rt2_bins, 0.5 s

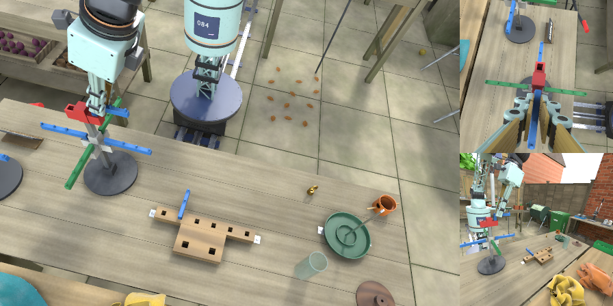R 987 -53 1156, -1 -32 -95, -100 2 0, 11. Base. Camera 1386 271 1679, -56 -1 -83, -20 97 12

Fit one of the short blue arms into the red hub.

0 128 128 119 128 128 128 255 128 128 128
